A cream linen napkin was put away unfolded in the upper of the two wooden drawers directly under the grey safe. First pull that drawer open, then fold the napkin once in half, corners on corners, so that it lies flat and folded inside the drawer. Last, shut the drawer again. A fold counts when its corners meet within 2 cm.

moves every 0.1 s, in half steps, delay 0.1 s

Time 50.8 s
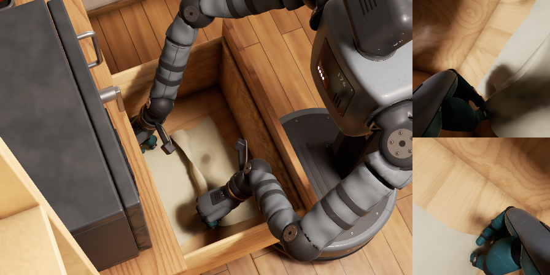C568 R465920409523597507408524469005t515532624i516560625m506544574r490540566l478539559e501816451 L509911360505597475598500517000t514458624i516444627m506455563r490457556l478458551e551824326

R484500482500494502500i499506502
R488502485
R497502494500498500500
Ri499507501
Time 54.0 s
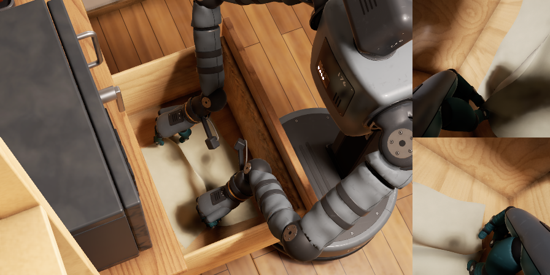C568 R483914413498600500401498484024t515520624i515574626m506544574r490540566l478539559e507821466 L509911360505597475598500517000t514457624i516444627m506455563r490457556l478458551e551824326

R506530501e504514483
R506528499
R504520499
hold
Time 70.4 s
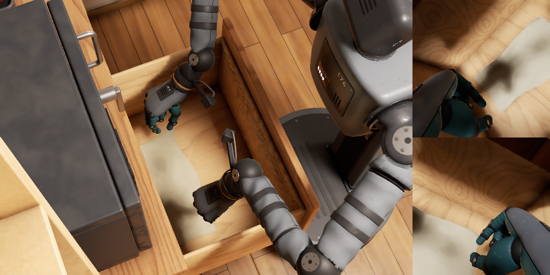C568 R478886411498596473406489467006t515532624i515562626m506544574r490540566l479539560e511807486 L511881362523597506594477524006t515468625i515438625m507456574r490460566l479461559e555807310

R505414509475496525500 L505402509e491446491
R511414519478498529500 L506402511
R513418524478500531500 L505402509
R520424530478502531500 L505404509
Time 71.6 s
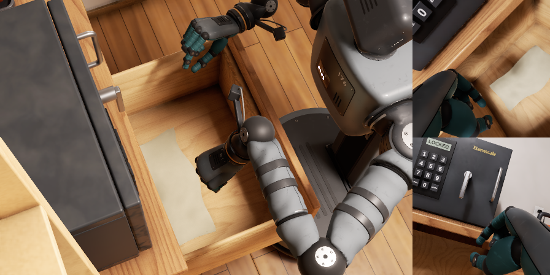C568 R498840431443553437438422490006t515532624i515562626m506544574r490540566l479539560e535788509 L512839367523597505594477524006t515468625i515438625m507456574r490460566l479461559e552784308

R599484546489496511500
R600496541494494503500
R602508537496492497500
R599526533499490492500
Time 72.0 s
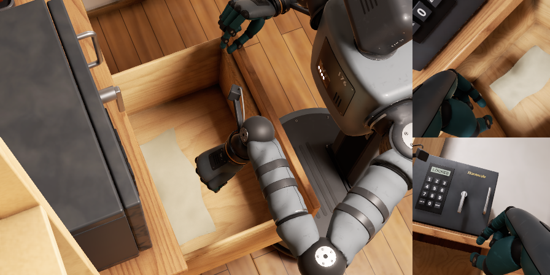C568 R519837441442546433443418494006t515532624i515562626m506544574r490540566l479539560e537786509 L512840367523597505594477524006t515468625i515438625m507456574r490460566l479461559e552785308

R592544528500488488500
R571568519502490488500
R547590508505492489500
R518600500507496491500
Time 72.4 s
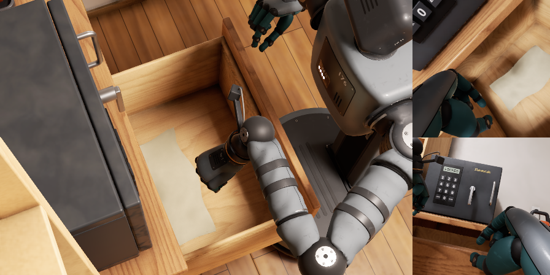C568 R537848446450550429437423490006t515532624i515562626m506544574r490540566l479539560e537797508 L512840367523597505594477524006t515468625i515438625m507456574r490460566l479461559e552785308

R497598494507500495500
R489578493
R491554493504502497500
R496528497
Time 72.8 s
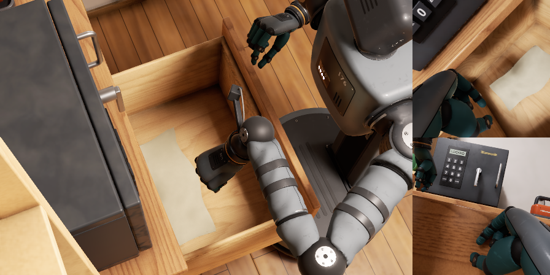C568 R536867445452553430435425487006t515532624i515562626m506544574r490540566l479539560e538812504 L512840367523597505594477524006t515468625i515438625m507456574r490460566l479461559e552785308

hold
R502500500502500500500
hold
R500500498
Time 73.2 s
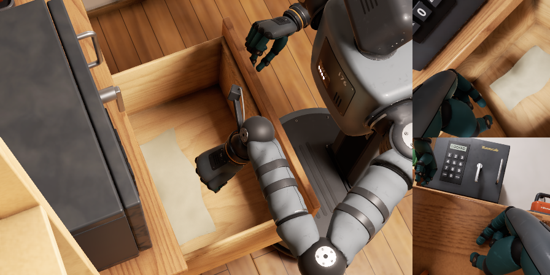C568 R535870445452555431434426486006t515532624i515562626m506544574r490540566l479539560e538814503 L512840367523597505594477524006t515468625i515438625m507456574r490460566l479461559e552785308

R487500494
R472498488502500502500
R464498485502502502500
R457498481502504502500
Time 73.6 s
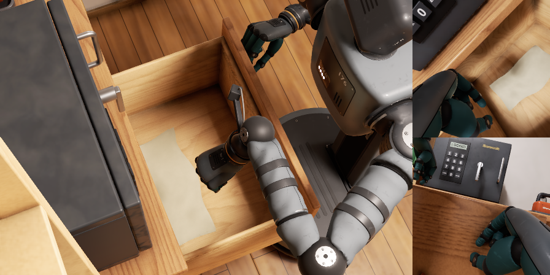C568 R532869443452555432435426486003t515532624i516556624m506544574r490540566l479539560e537813503 L512839367523597505594477524006t515468625i515438625m507456574r490460566l479461559e552785308

R440500474504504499500i499507502
R423500468504504501500i499508502
R412500463504504501500i498510502
R406500460504506501500i498512503
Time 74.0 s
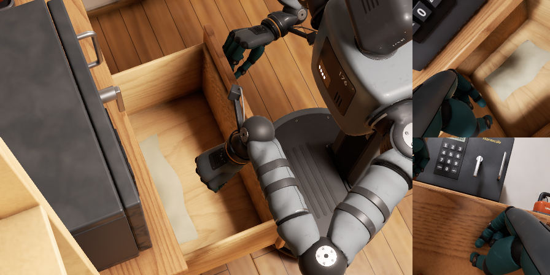C568 R518869438450556434435426486003t515532624i516556624m506544574r490540566l479539560e534810503 L512840367523597505594477524006t515468625i515438625m507456574r490460566l479461559e552785308

R404498460504506501500i498512503
R404498460504506501500i498512503
R404496460504506503500i498512502
R402496460504506503500i498513502
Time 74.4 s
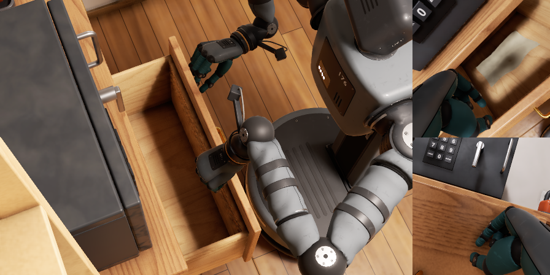C568 R498870429448558438434426486004t515532624i516558625m506544574r490540566l479539560e530809501 L512840367523597505594477524006t515468625i515438625m507456574r490460566l479461559e552785308

R402496460504506501500
R404496460504506501500i498513502
R404494460504506503500i498513502e466512470
R406494462504506503500
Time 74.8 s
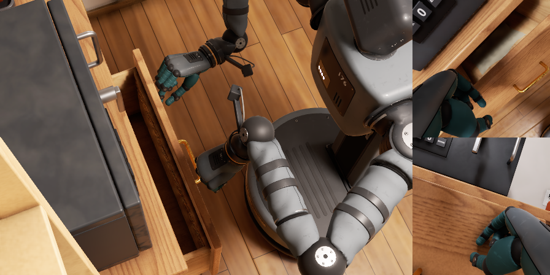C568 R478870421445560442434426486005t515532624i516560625m506544574r490540566l479539560e525811497 L512840367523597505594477524006t515468625i515438625m507456574r490460566l479461559e552785308

R419494466504506503500i498513502
R434494472
R453494480502504502500
R468496486i498509502
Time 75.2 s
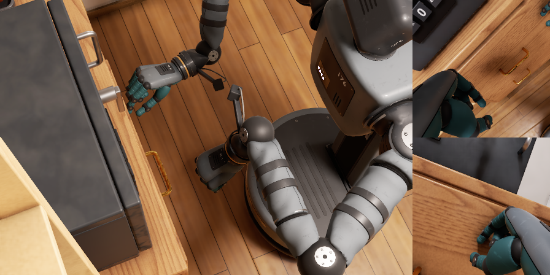C568 R462870414443561445435426486007t515532624i515564626m506544574r490540566l479539560e519814491 L512840367523597505594477524006t515468625i515438625m507456574r490460566l479461559e552785308

R474498489
R474498489502502502500i499505501
R474498489i499504501
R479498491
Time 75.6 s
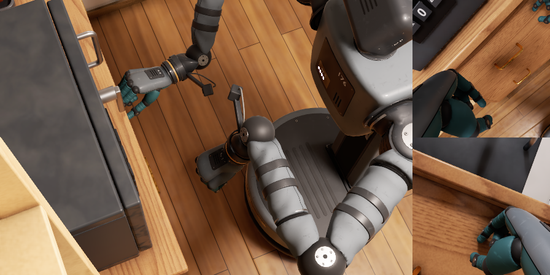C568 R456869412442561447435426486008t515532624i515566626m506544574r490540566l479539560e517815488 L512839367522597505594477524006t515468625i515438625m507456574r490460566l479461559e552785308

R485500494500502500500i499506501
hold
hold
Ri498512502
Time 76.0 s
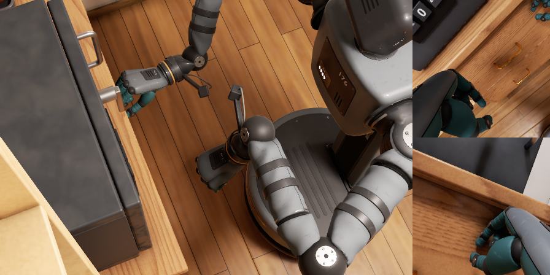C568 R454869412441561447435425486004t515532624i516558625m506544574r490540566l479539560e516816487 L512840367523597505594477524006t515468625i515438625m507456574r490460566l479461559e552785308

R498502498t500499500i498514502
R508500501i497516503
R521496505t500498500i497518503
R536490513t500498500i498517502e506484517
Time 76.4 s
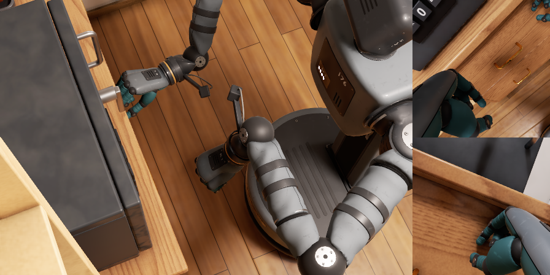C568 R455869412441561447435426486007t515531624i515563626m506544574r490540566l479539560e517816487 L512840367523597505594477524006t515468625i515438625m507456574r490460566l479461559e552785308

R549488520i498512500
R553488519t500497500i500499499
R551490518i501492499
R540492513t500497500
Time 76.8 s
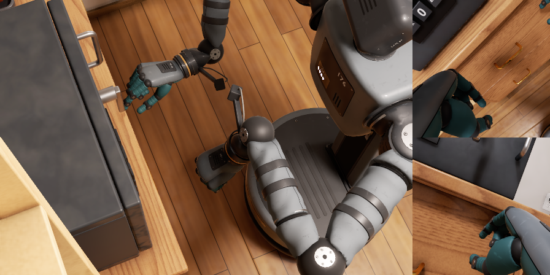C568 R465866416441561447435425486016t515528624i514574626m506544574r490540566l479539560e519812492 L512840367523597505594477524006t515468625i515438625m507456574r490460566l479461559e552785308

R527494509i501495499
R515498504
hold
hold
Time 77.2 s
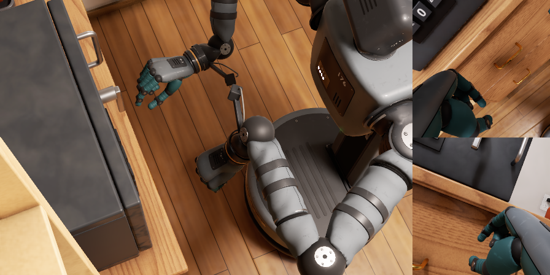C568 R470866418441561447435425486014t515526624i515568625m506544574r490540566l479539560e521811495 L512840367523597505594477524006t515468625i515438625m507456574r490460566l479461559e552785308

hold
R502498500
hold
hold
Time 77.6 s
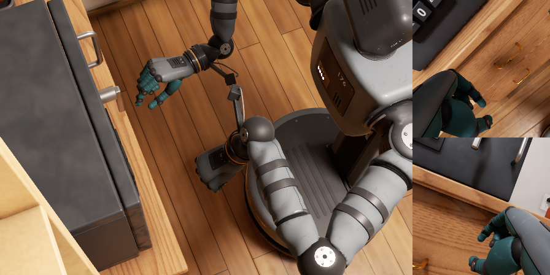C568 R470866418441561447435426486015t515526624i515568625m506544574r490540566l479539560e521811495 L512840367523597505594477524006t515468625i515438625m507456574r490460566l479461559e552785308

hold
hold
hold
hold
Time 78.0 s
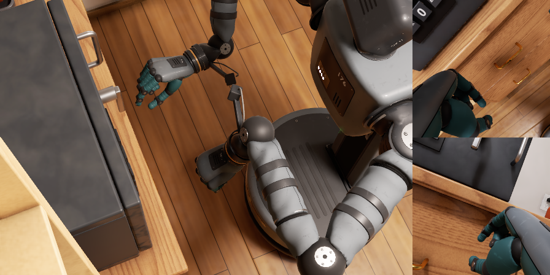C568 R470866418441561447435426486015t515526624i515568625m506544574r490540566l479539560e521811495 L512840367523597505594477524006t515468625i515438625m507456574r490460566l479461559e552785308

hold
hold
hold
hold
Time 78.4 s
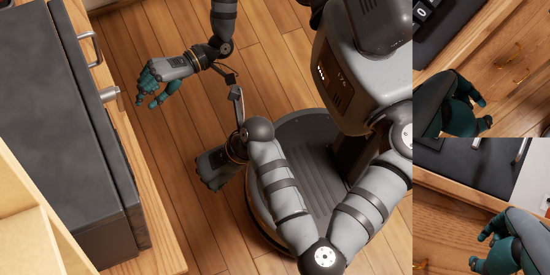C568 R470866418441561447435426486015t515526624i515568625m506544574r490540566l479539560e521811495 L512840367523597505594477524006t515468625i515438625m507456574r490460566l479461559e552785308

done
